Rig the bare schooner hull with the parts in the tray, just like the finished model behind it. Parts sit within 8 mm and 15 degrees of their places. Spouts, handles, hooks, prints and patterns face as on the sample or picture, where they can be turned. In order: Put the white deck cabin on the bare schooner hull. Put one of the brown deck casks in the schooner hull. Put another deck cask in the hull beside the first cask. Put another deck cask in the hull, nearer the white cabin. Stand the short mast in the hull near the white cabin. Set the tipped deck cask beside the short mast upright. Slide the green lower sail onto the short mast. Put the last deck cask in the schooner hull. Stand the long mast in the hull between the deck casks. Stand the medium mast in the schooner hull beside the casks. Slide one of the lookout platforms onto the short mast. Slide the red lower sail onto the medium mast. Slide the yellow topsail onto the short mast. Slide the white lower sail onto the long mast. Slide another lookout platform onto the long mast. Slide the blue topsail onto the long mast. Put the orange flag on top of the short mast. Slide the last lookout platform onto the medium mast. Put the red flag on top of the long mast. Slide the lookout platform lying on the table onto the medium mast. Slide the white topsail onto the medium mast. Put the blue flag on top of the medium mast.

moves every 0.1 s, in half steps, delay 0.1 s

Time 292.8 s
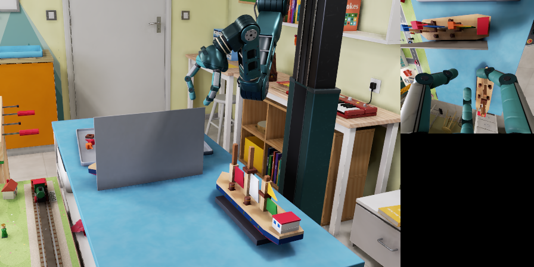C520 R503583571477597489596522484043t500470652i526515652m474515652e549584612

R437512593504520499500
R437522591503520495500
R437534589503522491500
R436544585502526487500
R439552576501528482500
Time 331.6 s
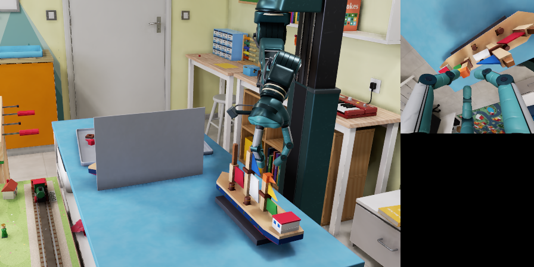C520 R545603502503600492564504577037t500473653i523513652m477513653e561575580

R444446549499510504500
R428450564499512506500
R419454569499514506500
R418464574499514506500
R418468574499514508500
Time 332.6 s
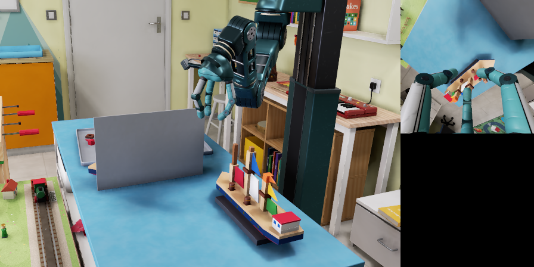C520 R505583538489599490578515560044t500470653i526515652m473515653e539584589

R417484578497518505500
R417488578494520503500
R417492578492520503500
R415496580491520504500
R417502580493520505500
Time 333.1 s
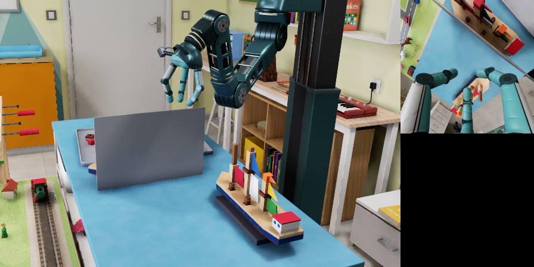C520 R486581556484598487586521547044t500470653i526515652m473515653e528586596

R417506580493520505500
R419510578493518505500
R419516580495516505500
R419520580495516507500
R421524579495516507500
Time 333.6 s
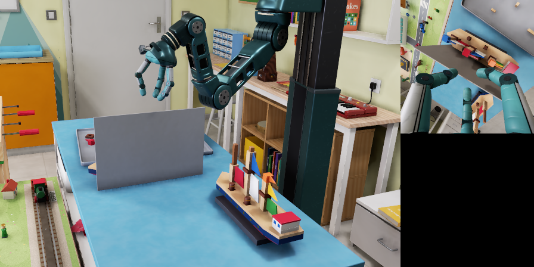C520 R464583577477596484591527531044t500470653i526515652m473515653e516591610

R423526579497516507500
R425530579497514507500
R425532579497514509500
R425538579497514509500
R427540578497514509500
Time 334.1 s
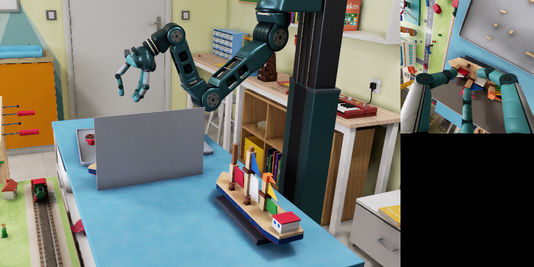C520 R444590597469594484593533518044t500470653i526515652m473515653e509597625

R429542578499514508500
R431544578499514508500
R431546578499514508500
R431548580499514508500
R433548579499512508500
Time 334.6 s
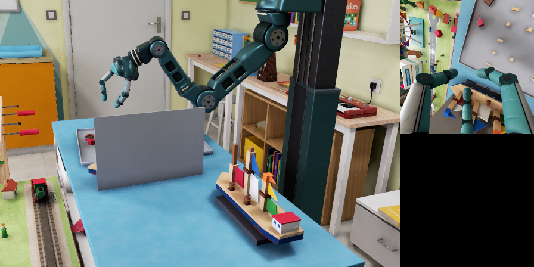C520 R426602618462592488592539506044t500470653i526515652m473515653e508603639

R433550579499512508500
R435552579500514510500
R437552578502514510500
R439554578504512509500
R439554578504510509500
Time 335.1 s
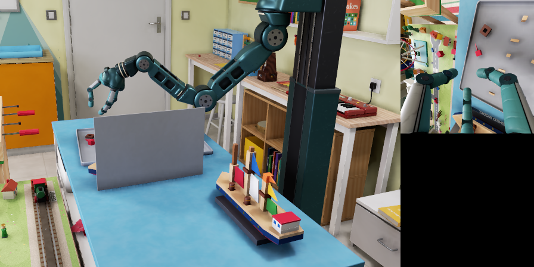C520 R408615638454589493589545496044t500470653i526515652m473515653e507605650

R441558578506510509500
R445560577508510509500
R452564572509510506500
R459566564511508506500
R471560544
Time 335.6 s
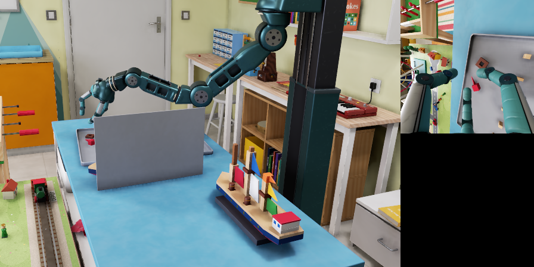C520 R394631658449586502586551491044t500470653i526515652m473515653e504603657

R486550523505502503500
R495530505
hold
R500500498
hold
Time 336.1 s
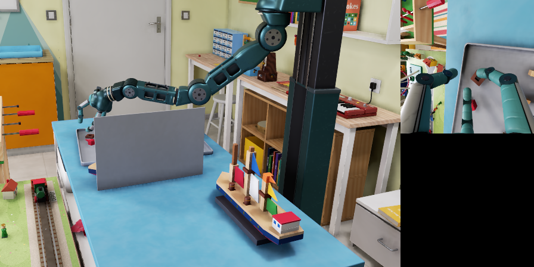C520 R391640663447585505584553491044t500470653i526515652m473515653e503601659

R500502500
R500512500
R500526498
R500534498
R500536498
R500528500
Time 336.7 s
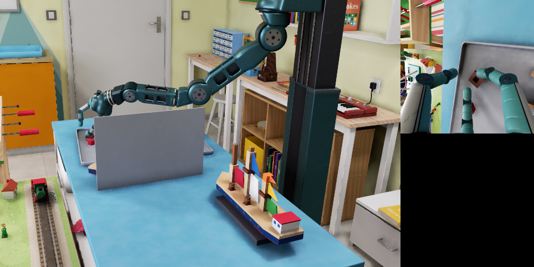C520 R391644663448585505585553491044t500470653i526515652m473515653e503601659

R500518500
R500508500
hold
R500506500500500500500
hold
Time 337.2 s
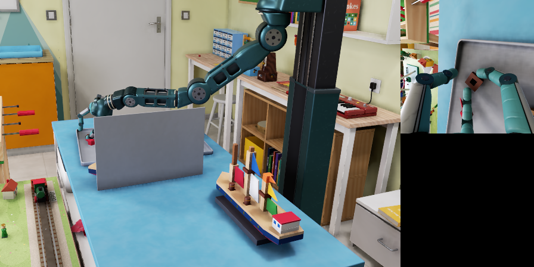C520 R391648662447585505584553491043t500470653i526515652m474515652e502601659

hold
Rt500503500i499499501m501499501
Rt500506500i496498501m504498501
Ri496498500m504498500
Rt500502500i498499500m502499500
R502504502t500504498i495497498m505497498
Rt500507497i491495496m510494496
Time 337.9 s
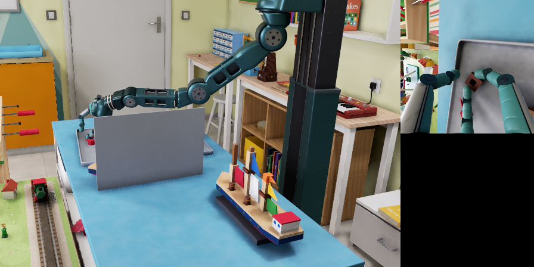C520 R391648662447585505584553491035t500475653i522513652m477513653e502601659

Rt500510496i486492494m514492494
hold
hold
hold
R498498500
R500492500
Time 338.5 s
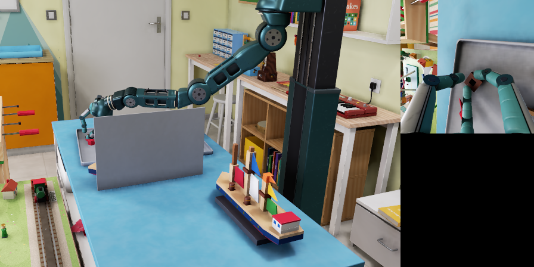C520 R392649663447585505584553491025t500485648i521512652m479512652e502601659

R500482500t500491504i499500501m501500501
R500470500
R500462500
R500472500t500498501
Ri497498499m503498499
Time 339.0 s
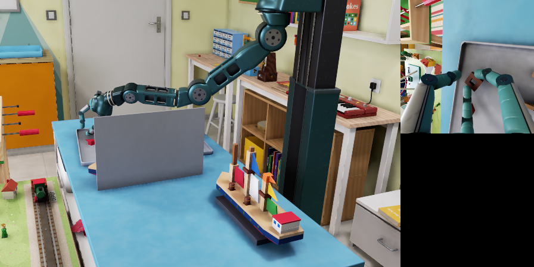C520 R391643663447585505584553491032t500477652i522513653m478513653e503602659

hold
Ri496498499m504498499
Rm504498498
R500498498
R504486497i496498498m505497498
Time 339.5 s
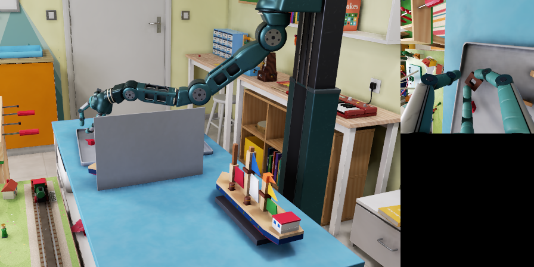C520 R391642663447585505584553491032t500477652i522512653m479512653e503602659

R507470493i495497498
R517454481498498500500
R528440466496496501500
R542434454494494499500i495497498m505497498
R553434446494494499500i494497498
